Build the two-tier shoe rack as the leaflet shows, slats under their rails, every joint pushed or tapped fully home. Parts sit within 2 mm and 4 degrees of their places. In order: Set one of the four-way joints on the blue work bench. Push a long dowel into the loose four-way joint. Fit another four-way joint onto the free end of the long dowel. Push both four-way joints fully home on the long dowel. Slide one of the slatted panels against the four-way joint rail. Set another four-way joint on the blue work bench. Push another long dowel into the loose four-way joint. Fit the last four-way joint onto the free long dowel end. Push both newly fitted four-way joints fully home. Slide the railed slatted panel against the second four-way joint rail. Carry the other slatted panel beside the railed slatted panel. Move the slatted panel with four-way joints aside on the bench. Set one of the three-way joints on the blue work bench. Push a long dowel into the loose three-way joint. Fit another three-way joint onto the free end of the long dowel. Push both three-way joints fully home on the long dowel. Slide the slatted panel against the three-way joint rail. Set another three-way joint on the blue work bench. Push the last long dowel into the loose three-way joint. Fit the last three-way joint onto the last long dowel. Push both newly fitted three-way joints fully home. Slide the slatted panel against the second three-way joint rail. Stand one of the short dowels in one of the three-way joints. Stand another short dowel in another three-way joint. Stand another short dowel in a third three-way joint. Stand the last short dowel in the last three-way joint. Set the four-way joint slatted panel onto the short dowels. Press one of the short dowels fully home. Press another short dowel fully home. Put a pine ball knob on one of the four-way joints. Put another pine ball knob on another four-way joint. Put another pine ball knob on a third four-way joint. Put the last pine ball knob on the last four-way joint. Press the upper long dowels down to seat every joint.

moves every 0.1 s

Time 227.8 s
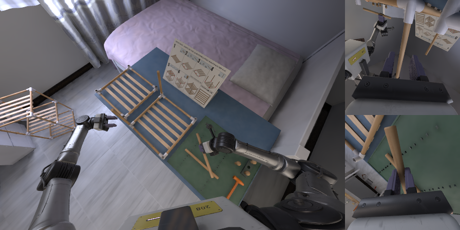C568 R542675269461592497590539520014e633626234 L413670310600500504496500600036e387630240

R501486522482530522500
R501485522480529521500
R502485521478527521500
R502485521475525521500
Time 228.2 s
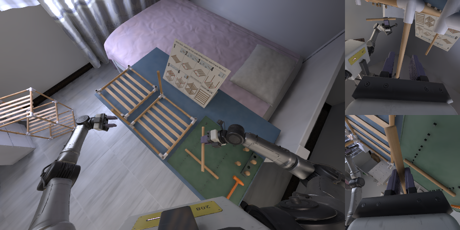C568 R543669279432573497570564469014e637620231 L413670310600500504496500600036e387630240

R502485522473523521500
R501485522471520521500
R501485521469518521500
R502485521468515521500
